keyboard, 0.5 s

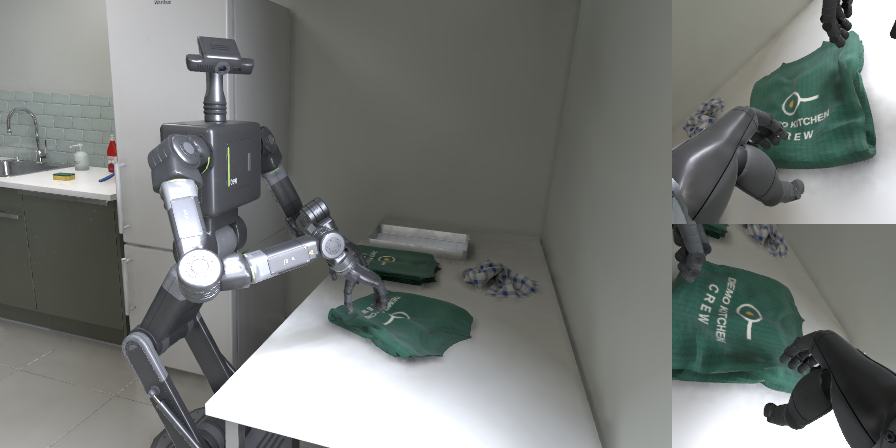R 95 541 1173, 5 100 3, 93 -5 36, 57, tips 15 11 124, 21 83 126, 4 83 126, -13 84 122, -27 85 110. L 55 546 1382, 4 100 -1, -96 4 28, 58, tips 15 -10 124, 21 -83 126, 4 -83 125, -13 -84 122, -27 -85 109. Base. Camera 1450, 1 26 96, 100 -4 0

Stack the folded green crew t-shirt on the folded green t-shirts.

R> d45 f17 s26 i1 q11 l1 x1 L> a11 f17 s36 q17 l2
